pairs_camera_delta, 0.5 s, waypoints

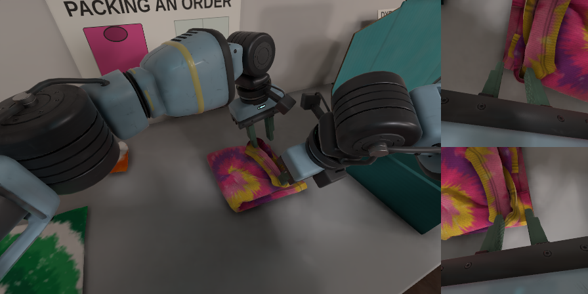R 147 57 402, -8 44 90, 93 -30 23, 34. L 103 -21 492, 25 70 66, -91 41 -9, 34. Base. Head 0 42. Camera 362, 0 -74 -67

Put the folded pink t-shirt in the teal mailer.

R: position x=+5 y=-26 z=-22 rotation rx=+1.0 ry=+1.2 rz=-1.3 grip=+12 | L: position x=+4 y=-27 z=-22 rotation rx=+1.1 ry=+1.3 rz=-1.6 grip=+12 | base forward=+0 left=+0 turn_left=+0.0
